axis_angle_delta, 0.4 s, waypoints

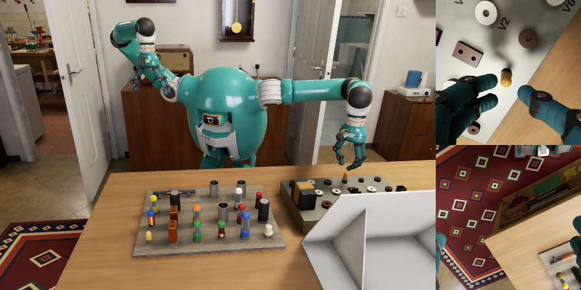R 301 -218 315, 0 0 -100, 0 100 0, 126, tips 0 -75 146, 12 74 147, -12 74 147. L 332 554 127, 0 0 -100, -61 -79 0, 20, tips 0 18 145, 12 -19 146, -12 -18 146. Base. Camera 1334 443 610, -86 -31 -41, -34 94 0

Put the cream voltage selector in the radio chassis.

right position: 0.0 0.0 0.0
left position: 12.7 -8.3 1.9; rotation: 0.01 0.06 1.00 7.1; gripper: 2.0; thumb: 0.0 0.0 0.0; index: 0.0 0.0 0.0; middle: 0.0 0.0 0.1
base: 0.0 0.0 0.0
